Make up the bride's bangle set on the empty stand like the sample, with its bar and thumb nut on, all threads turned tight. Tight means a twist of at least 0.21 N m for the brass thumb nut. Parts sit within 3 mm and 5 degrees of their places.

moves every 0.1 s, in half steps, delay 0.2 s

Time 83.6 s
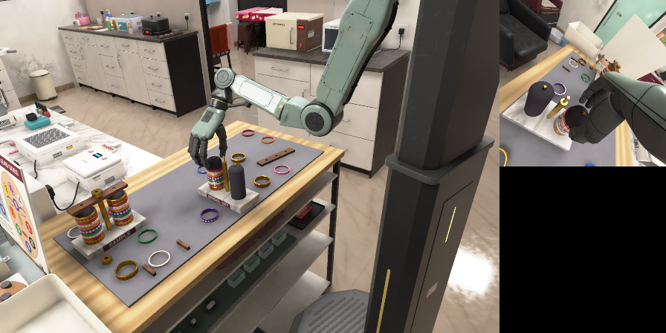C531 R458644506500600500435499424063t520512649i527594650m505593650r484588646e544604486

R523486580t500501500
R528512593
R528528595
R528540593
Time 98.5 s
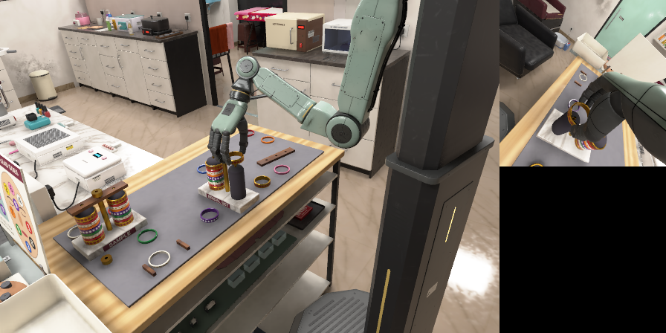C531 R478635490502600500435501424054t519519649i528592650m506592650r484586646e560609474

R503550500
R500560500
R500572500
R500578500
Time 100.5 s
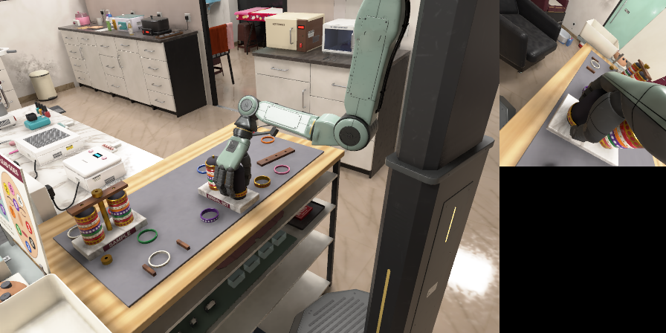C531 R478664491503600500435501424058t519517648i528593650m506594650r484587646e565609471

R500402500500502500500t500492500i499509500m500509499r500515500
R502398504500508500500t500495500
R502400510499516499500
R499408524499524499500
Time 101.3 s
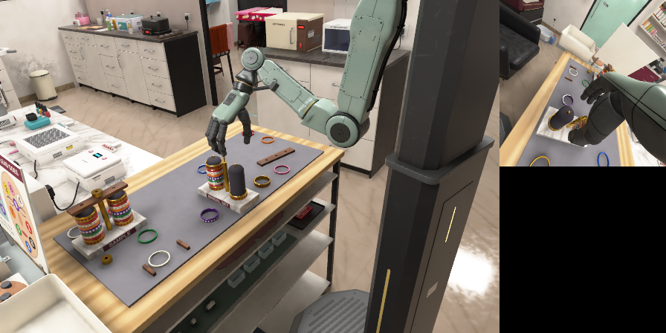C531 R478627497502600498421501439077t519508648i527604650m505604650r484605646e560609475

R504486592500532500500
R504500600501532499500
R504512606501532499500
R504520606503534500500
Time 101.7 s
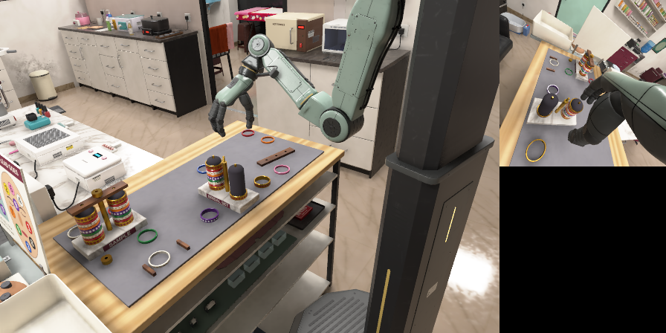C531 R479622516501600497408500460077t519508648i527604650m505604650r484605646e557608481

R504526603503534500500
R506532602503532500500
R504536600503532500500
R504538600503532500500
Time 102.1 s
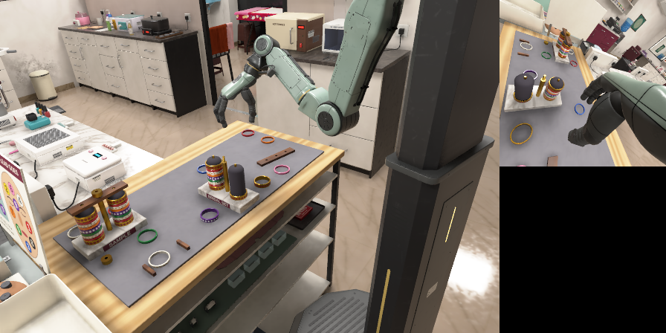C531 R480626539501600497401501484077t519508648i527604650m505604650r484605646e555606487

R503540599504532501500
R503544599504532501500
R504546598503532500500
R505546596503534500500
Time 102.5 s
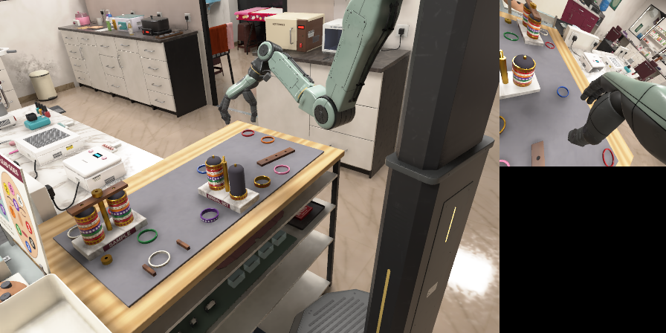C531 R481635561500600497400500509077t519508648i527604650m505604650r484605646e554604494

R504548595504534501500
R503550593504532501500
R504548595503532500500
R504548595503532500500
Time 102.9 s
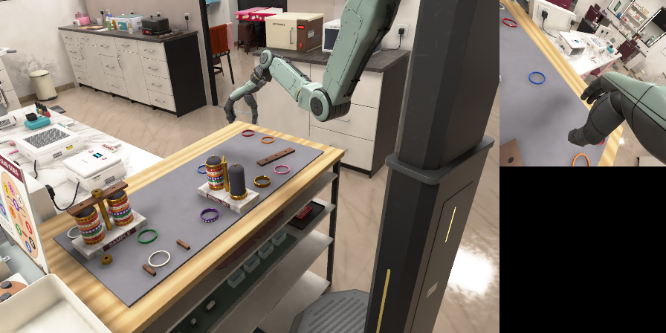C531 R482645582499600497406500533077t519508648i527604650m505604650r484605646e553601502

R503550593504532501500
R501550589504532501500
R502548582504530498500
R502544568504526498500
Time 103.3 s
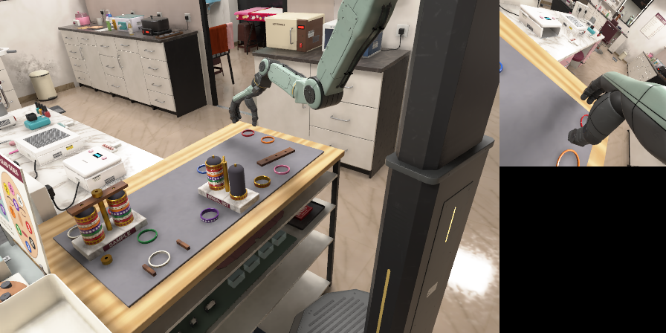C531 R483656603498600498417500555077t519508648i527604650m505604650r484605646e549596513

R500544555503524500500
R500544547503522500500
R499538533504518498500
R499532516504514498500
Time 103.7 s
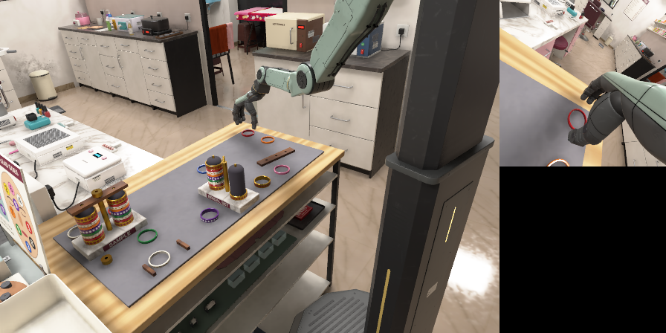C531 R483665618499600498429500571077t519508648i527604650m505604650r484605646e545588524

R499522504503508500500
hold
hold
hold
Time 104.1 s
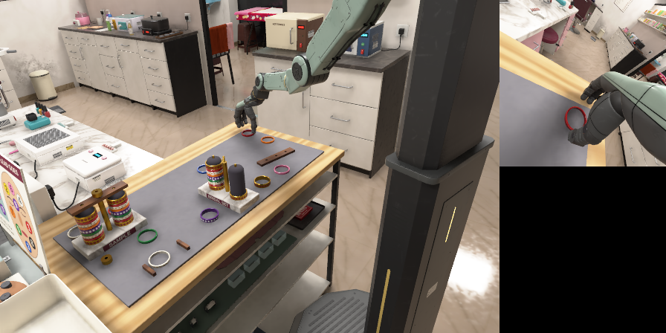C531 R484671621499600499436500577077t519508648i527604650m505604650r484605646e542582529

hold
hold
R501520499t500505500i500498500m500497500r500498500
R503536497501500499500t500509500i500495500m500494500r500494500
R504530498t500511500i500491500m500491500r500491500
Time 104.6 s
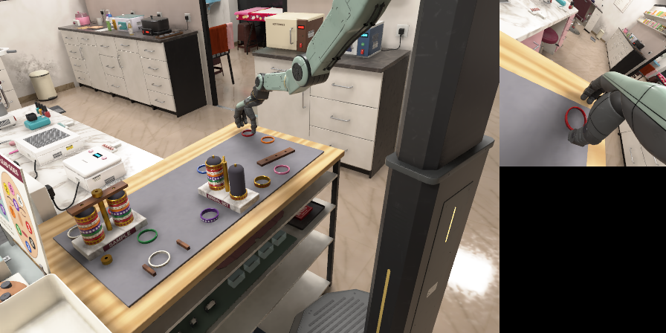C531 R484671621499600500436499577077t519508648i527604650m505604650r484605646e542583529

R500512500t500512500i500490500m500489500r500490500
R501510499i500489500m500489500r500489500
Rt500512500i500489500m500490500r500495499
R501512499t500511500i500495500m500496500r500495499
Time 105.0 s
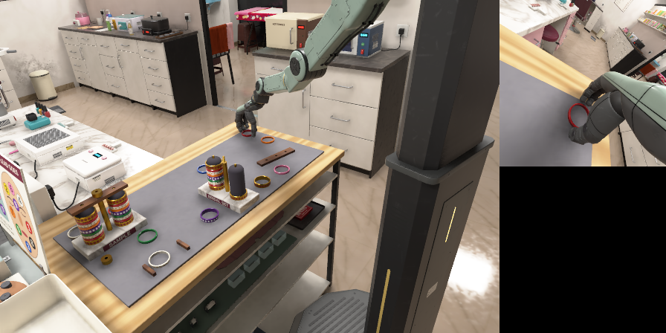C531 R484676621500600500436500577065t520513649i527597650m506596650r484596646e540579532

R501514499t500499500i500494500m500501500r500497500
Rt500503500i500498500m500499500r500494500
Ri500498499
R503512494t500505499i500497499r499500500
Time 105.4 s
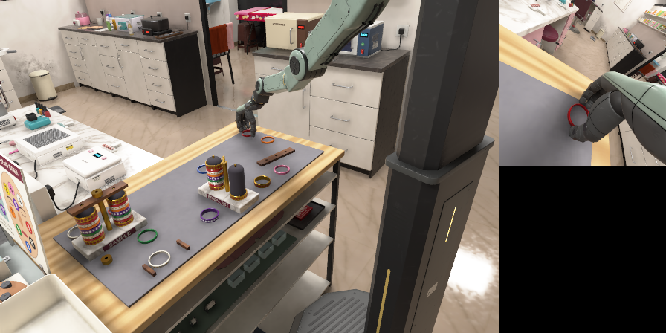C531 R484675621499600500436499577056t520515649i527591650m505589650r484588645e540578533

R503508494r500498500
R501502496m500498500
R501494496500498500500
R501474496500492500500
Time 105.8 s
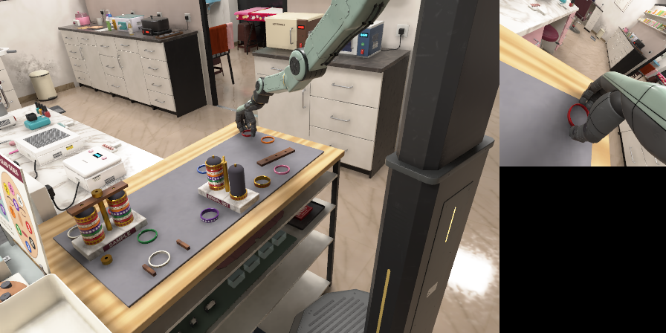C531 R484675621500600500436500577055t520515648i527589650m505589650r484585645e540579532

R500452494500484500500
R498444482500478500500
R499446466500476500500
R500448456500476500500
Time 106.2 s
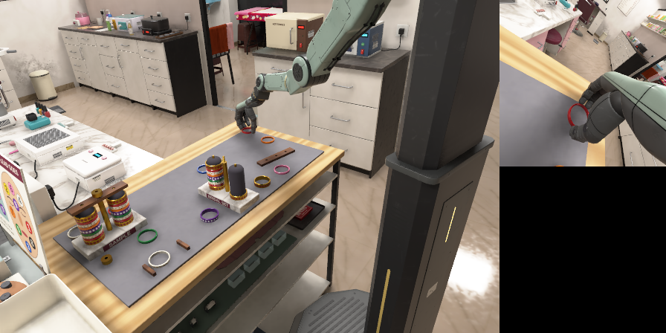C531 R484670620500600500431500573054t520516648i527589650m505589650r484583645e543584528

R497450442499474501500
R495454427497470500500
R496460414499468499500
R495462404499466499500
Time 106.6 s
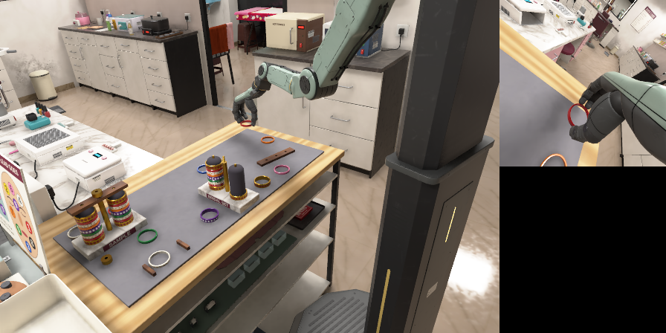C531 R484658611499600501419499558054t520516648i527589650m505589650r484583645e547592519

R494466398497464500500
R494470395497464500500
R494474395497464500500
R494474395497464500500
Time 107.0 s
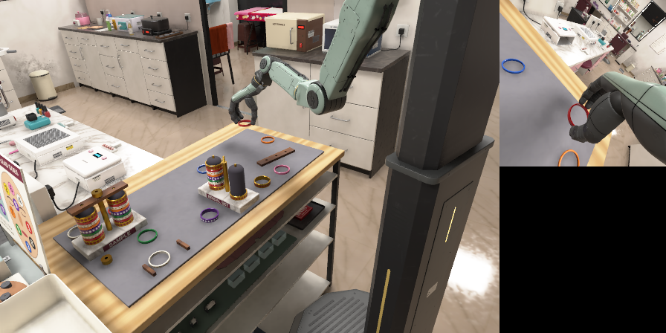C531 R483650591499600502407499536054t520516648i527589650m505589650r484583645e551599507

R494474395497464500500
R494476395496464499500
R494476395496464499500
R494474395497464500500
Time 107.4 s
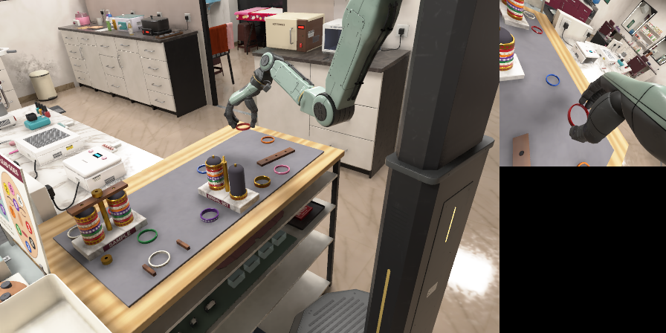C531 R481643568499600502400499510054t520516648i527589650m505589650r484583645e555604496

R494474395499466499500
R494474395499466499500
R494474395497464500500
R494476395496464499500
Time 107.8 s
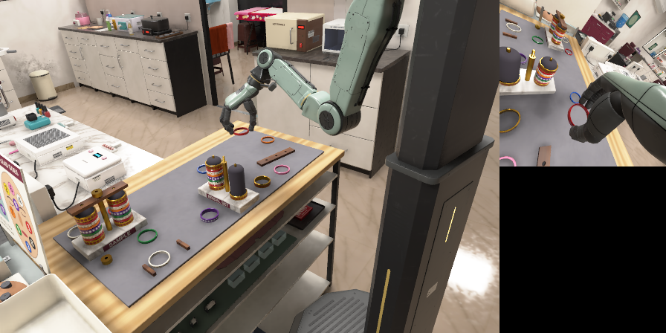C531 R480638545499600501401499483054t520516648i527589650m505589650r484583645e557606487

R493476394496464499500
R494476395497464500500
R494478393497464500500
R494484393499464499500
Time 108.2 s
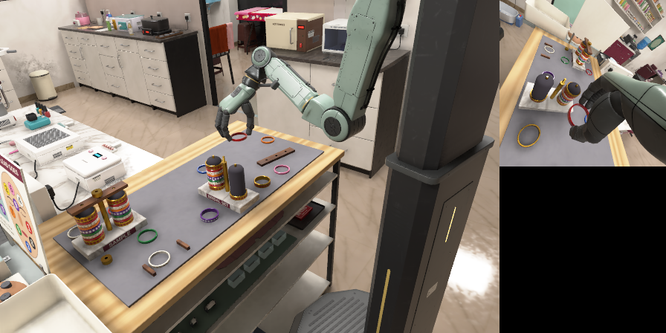C531 R479632522499600501410500457054t520516648i527589650m505589650r484583645e558608481

R493496400499464499500
R495514410497464500500
R495524435497472500500
R498528468497482500500
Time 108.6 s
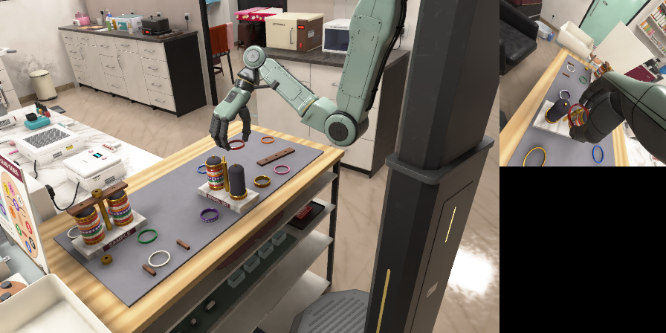C531 R478629499500600501424501435054t520516648i527589650m505589650r484583645e559609476

R500520489497490500500
R500510497
hold
R500500500
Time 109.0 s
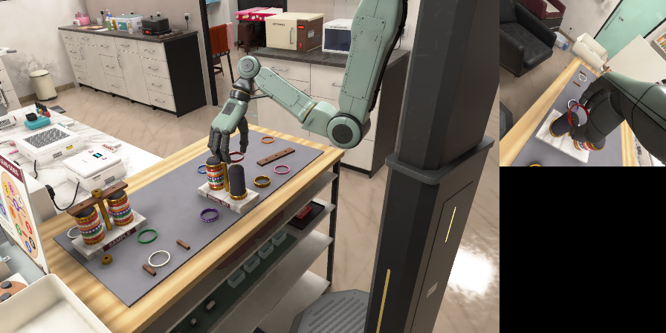C531 R478634490500600500436500423054t520516648i527589650m505589650r484583645e560609474

hold
hold
R500506500500500503500
R501516501500500506500
R503530500
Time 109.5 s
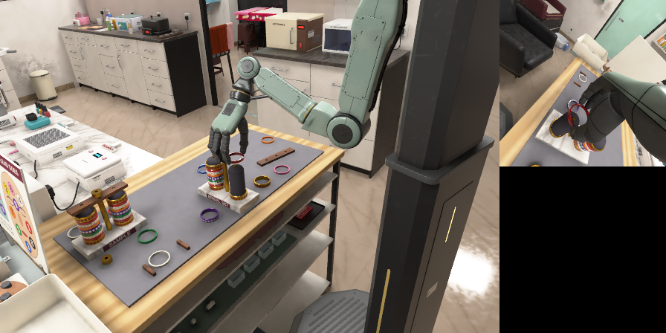C531 R478634490499600500436499423054t520516648i527589650m505589650r484583645e560609474

R501540499
R500546500
R500550500
R500558500
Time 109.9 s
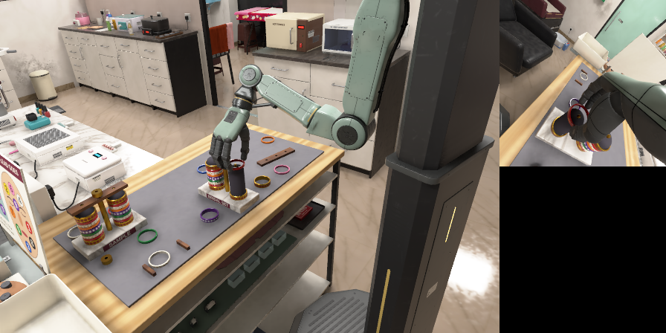C531 R478641490497600500436498423054t520516648i527589650m505589650r484583645e563609472

R500566500
R501570501
R501568501
R500552500
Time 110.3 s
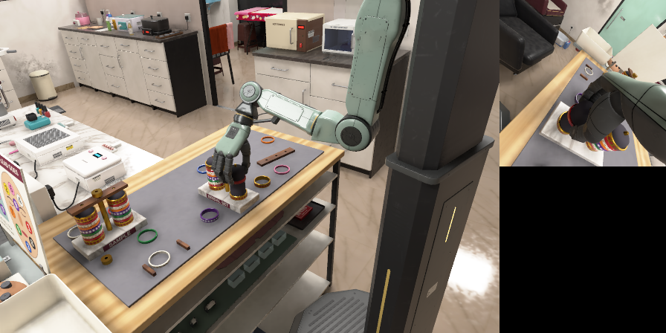C531 R478655490497600500436498423054t520516648i527589650m505589650r484583645e566609470

R500532500
R500514500
hold
hold
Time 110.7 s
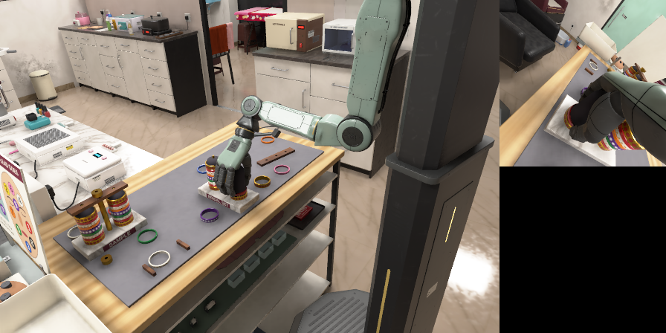C531 R478665490497600500436498423054t520516648i527589650m505589650r484583645e567610470

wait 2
Rt500502500i500499500
R500498500t500501500i500499500m500499500
Rt500499500i500501500m500501500r500501500
R500496500t500499500
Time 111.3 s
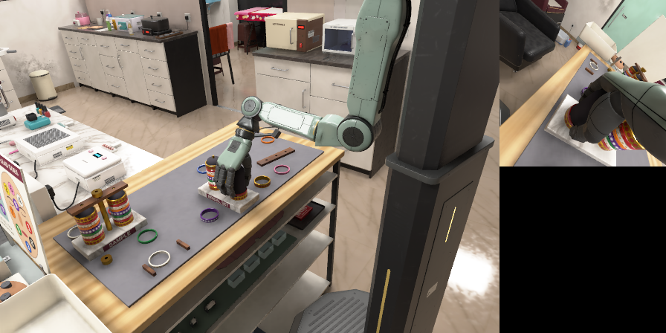C531 R478665490497600500436498423054t520516648i527589650m505589650r484583645e567610470

R500494500t500499500i500502500m500502500r500502500
R500490500t500498500i500502500m500502500r500502500
R500472500t500495500i500506500m500506500r500506500
R500448500t500493500i500510500m500511500r500512500
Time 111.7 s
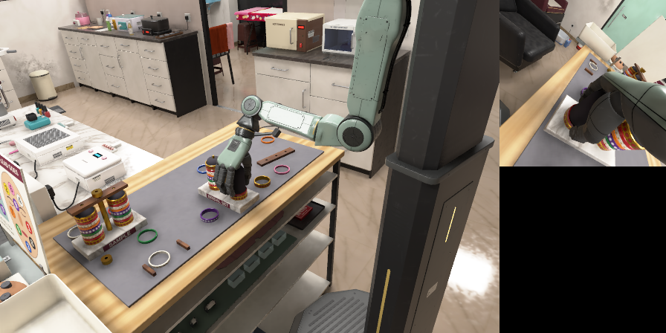C531 R478664490497600500436498423057t520514648i527591650m505590650r484584645e567610470

R500420500t500492500i500511500m500512499r500515500
R499402499t500496500r500515500
R496398496500506500500t500499500r500509500
R490402490499512499500t500502500
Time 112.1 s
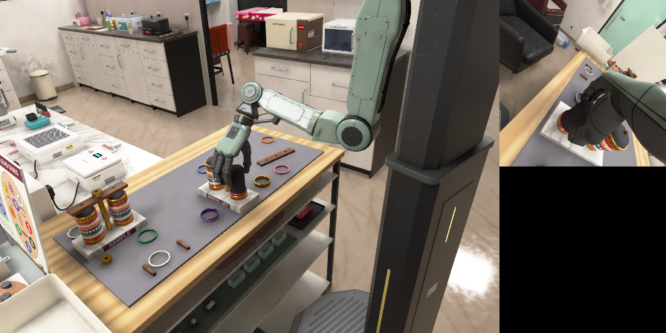C531 R478650490497600500436498423076t519507648i527602650m505602650r484598645e566609470

R481416476499518499500i500501500
R469434463499524499500
R455456449499526499500
R445476436500524500500
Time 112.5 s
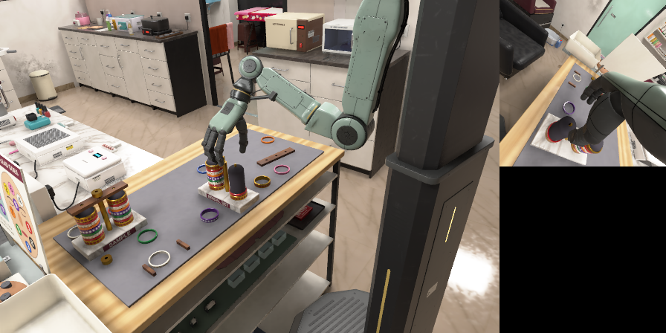C531 R475630486497600500428498431077t519508648i527604650m505604650r484604645e563609472

R437498427500524500500
R433514423499526501500
R434528421499526501500
R436538423499524501500
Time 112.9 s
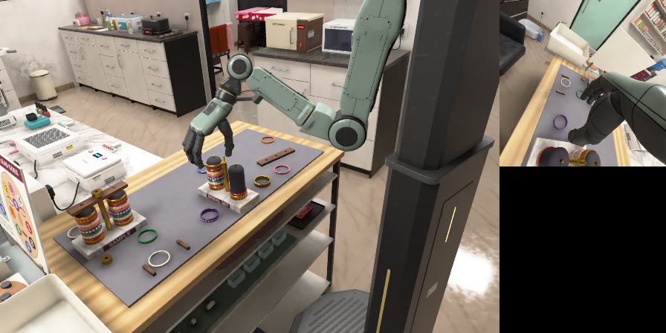C531 R462627472499600501416499446077t519508648i527604650m505604650r484604645e560609470

R434544424499524501500
R436546425499526501500
R437550427499526501500
R439554428500524503500
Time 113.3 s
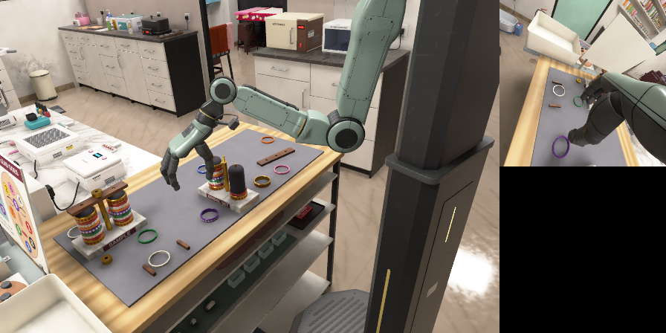C531 R448635455499600501407500463077t519508648i527604650m505604650r484604645e555608468

R440560429500524503500
R443562432499526501500
R447570436499526501500
R452576443500524503500
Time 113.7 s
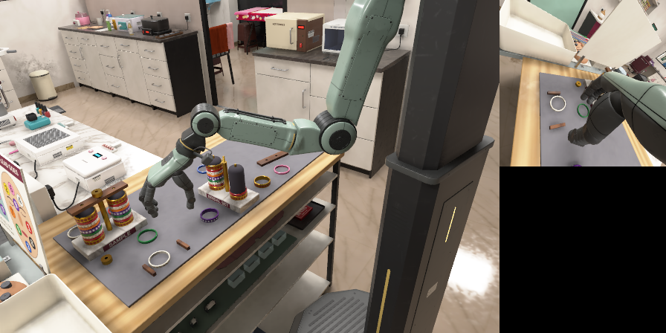C531 R435647439500600501402500482077t519508648i527604650m505604650r484604645e548607463

R462582456500524503500
R472580468499524501500
R485564483499518501500
R496542493500512503500
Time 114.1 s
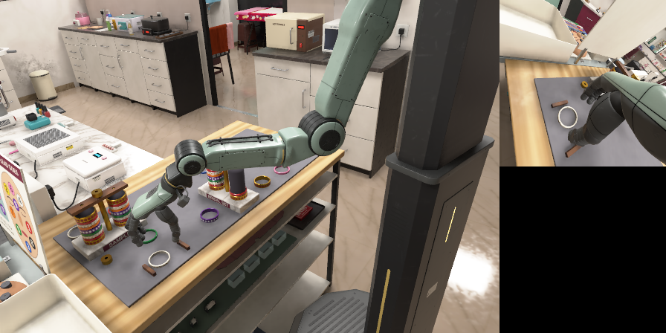C531 R425663428500600500400500501077t519508648i527604650m505604650r484604645e539604457

R500522500
hold
R501502501
hold
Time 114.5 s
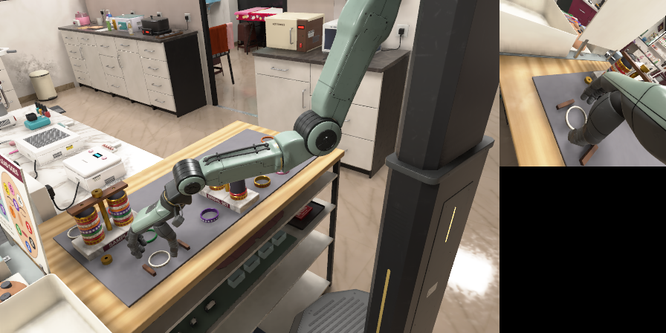C531 R423671426499600500400499509077t519508648i527604650m505604650r484604645e535602455

R501504501t500503500i500498500m500498500r500498500
R501520501t500506500i500495500m500495500r500495500
R502534504499500499500t500509500i500491500m500492500r500492500
R500528503t500511500i500490500m500490500r500490500
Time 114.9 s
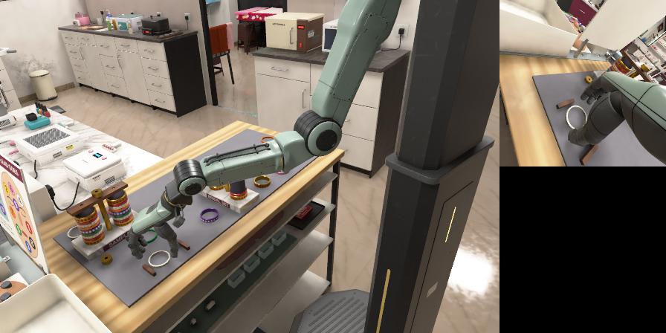C531 R423672426499600500400499509075t519509648i527603650m505603650r484604645e536602455

R499512501t500511500i500489500m500489500r500489500
Ri500489500m500490500r500494500
R501510501t500511500i500495500m500496500r500495500
R500512500t500499500i500495500m500501500r500496500
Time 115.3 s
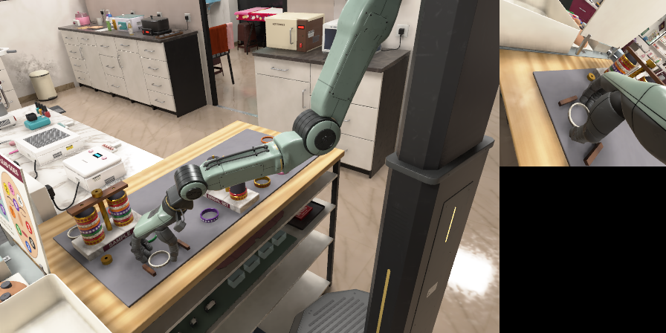C531 R424675427500600499400500509058t519515649i527593650m505591650r484591645e534602455

R501514501t501503500i500498500m500499500r500495500
R501514501
Rt501505500i500498500r499500500
R504510501r500498500
R504506501t501506500
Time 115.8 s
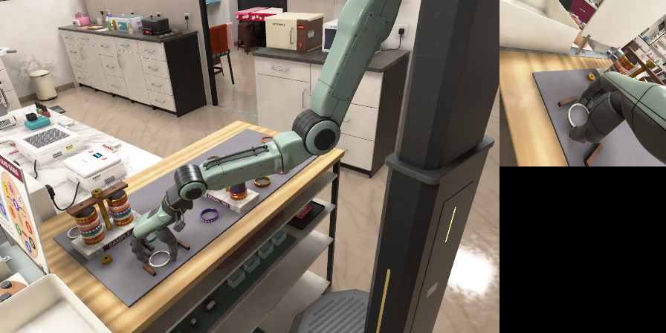C531 R423675427499600499400499509056t519514649i527590650m505589650r484585645e534602455

R501502501
R501494501i500497499m500498499r500499500
R503472503501494499500i500496499m500497499r500499500
R504448504500486500500
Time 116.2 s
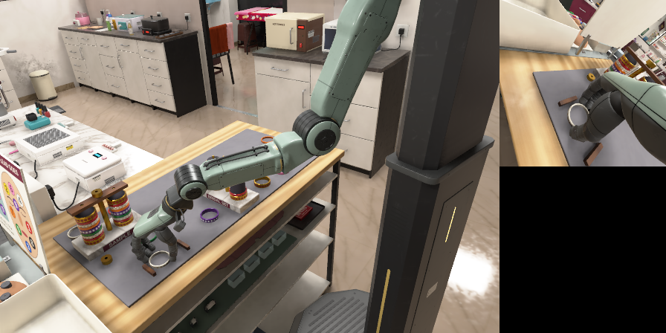C531 R423675427500600499400500509054t519516649i527590650m505589650r484584645e535602455

R518430519500480500500
R534424537500476500500t500505499
R544426553500472500500
R553434564501472499500
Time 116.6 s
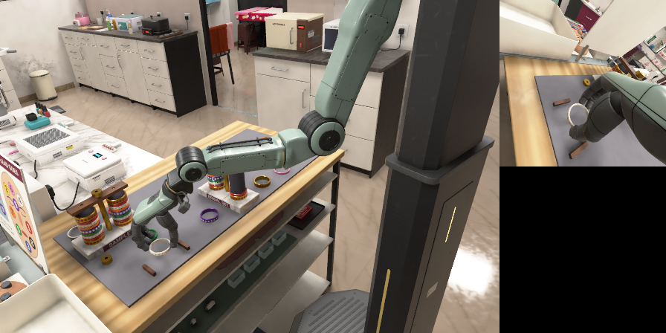C531 R426663430499600500400499497054t520516649i527589650m505588650r484583645e538604457

R560442571501472499500
R563448573499472499500
R566452576500472497500
R566456576500472497500
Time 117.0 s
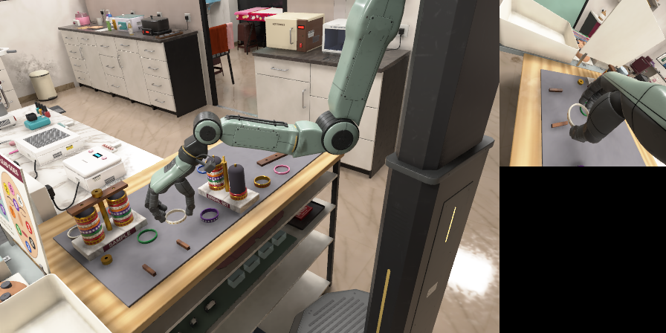C531 R438649444499600500403499476054t519516648i527589650m505588650r484583645e550607464

R566458576500470497500
R566460579501472499500
R566462579501472499500
R567462577500472497500
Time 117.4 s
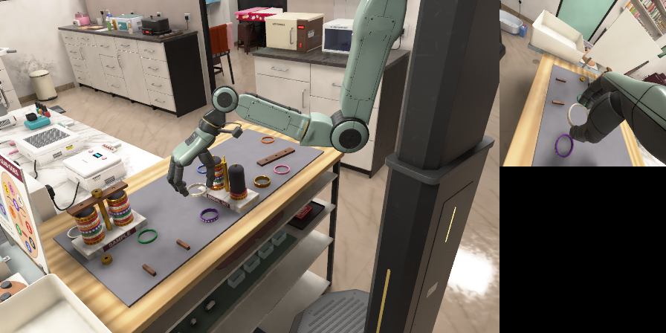C531 R452639460499600500411499455054t519516648i527589650m505588650r484583645e558609468

R567464580501472496500t499505500
R569470582501472496500
R563486576500472497500
R556502569500472497500
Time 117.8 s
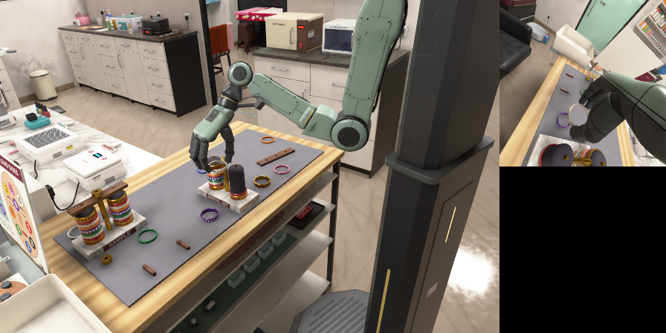C531 R467631477499600500422499438054t519516649i527589650m505588650r484583645e561609470

R538516547501478496500
R519524524503486497500
R507520507
hold
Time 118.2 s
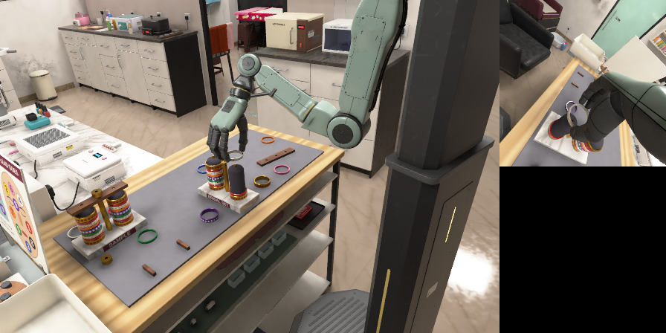C531 R478632490499600499434499424054t518516649i527589650m505588650r484583645e560609473

R500500500
hold
hold
R499506501
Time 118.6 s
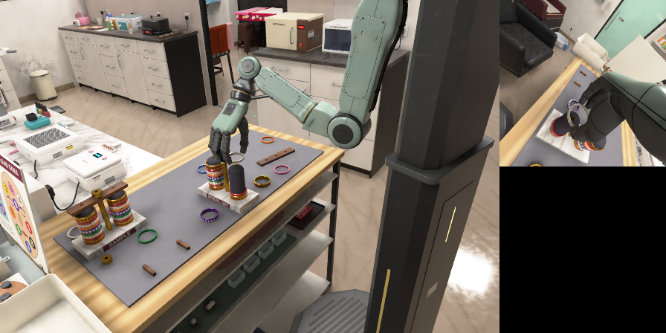C531 R478634490500600500436500424054t518516649i527589650m505588650r484583645e561609473

R497514500499500501500
R499526499
R500538500
R500544500
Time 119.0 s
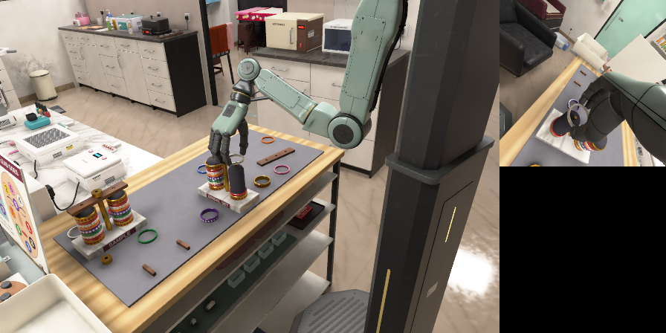C531 R478636490499600500436499424054t518516649i527589650m505589650r484583645e561609473

R501546501
R500552500
R500560500
R500566500
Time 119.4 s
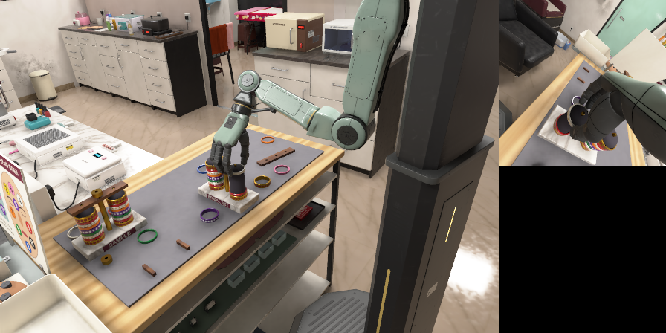C531 R478646490499600499436499424054t518516649i527589650m505589650r484583645e563609472

R500566500
R500550500
R500530500
R500514500
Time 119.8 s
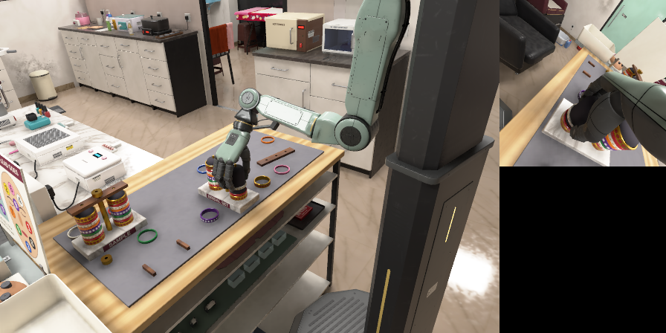C531 R478660490500600499436499424054t518516649i527589650m505589650r484583645e565609470

hold
hold
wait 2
Rt501503500i500499500m500499500
R500498500t500501500i500499500m500499500
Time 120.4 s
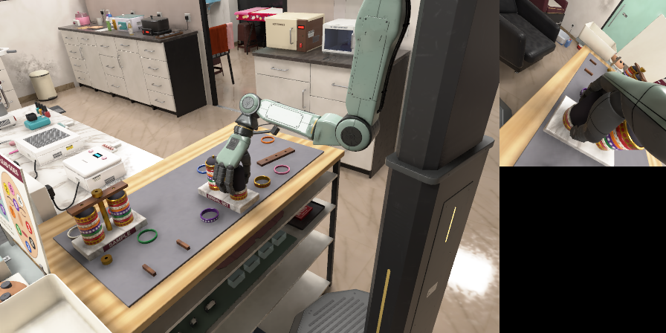C531 R478663490499600500436499424054t518516649i527589650m505589650r484583645e566609470

Rt500499500i500501500m500501500r500501500
R500496500
R500494500t500499500i500502500m500502500r500502500
R500490500t500499500r500502500
R500470500t500495500i500505500m500505500r500505500
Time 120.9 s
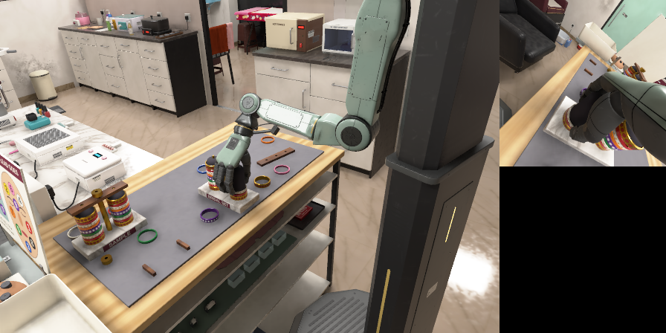C531 R478662490499600500436499424056t519515649i527590650m505590650r484584645e566609470

R500446500t500493500i500509500m500510500r500511500
R500420500t501492500i500512500m500512500r500514500
R499400499499498499500t501496500m500509500r500515500
R493398496t501499500r500510500
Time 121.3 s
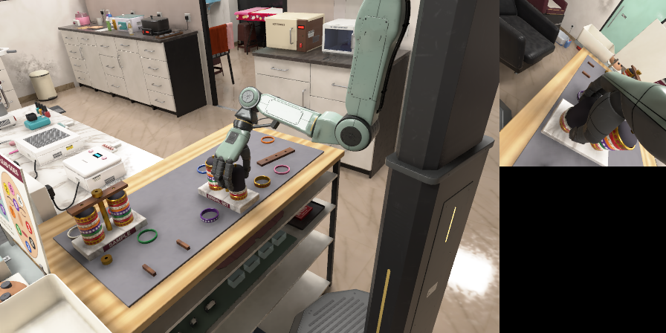C531 R478656490499600500436499424065t518511649i527595650m505595650r484589646e565609470

R483408492499498499500t500501500
R466426481
R450446472499496499500t500501500
R431472462
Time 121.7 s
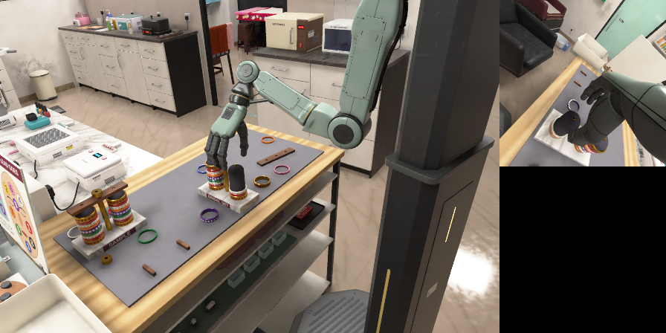C531 R476634489499600500436499423078t519507649i527604650m505604650r484604646e560609474

R417496454500498500500
R412518450500498500500
R412532450499498501500
R412544450499498501500
